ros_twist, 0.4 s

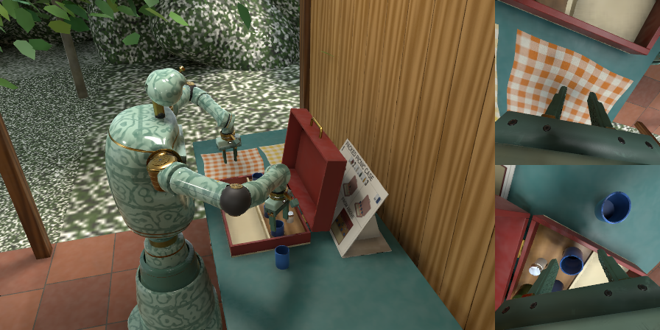R 456 -268 114, 2 1 -100, -75 -66 -2, 72. L 355 281 91, 1 1 -100, -99 -11 -1, 39. Base. Camera 152 -1531 1155, 13 85 -52, 98 -19 -6

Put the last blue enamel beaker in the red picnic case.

right_twist: {linear: {x: -0.037, y: -0.215, z: -0.034}, angular: {x: 0.00, y: 0.01, z: -0.42}}
right_gripper: {position: 0.076}
left_twist: {linear: {x: 0.000, y: 0.000, z: 0.000}, angular: {x: 0.00, y: 0.00, z: 0.00}}
left_gripper: {position: 0.039}
cmd_vel: {linear: {x: 0.000, y: 0.000}, angular: {z: 0.000}}
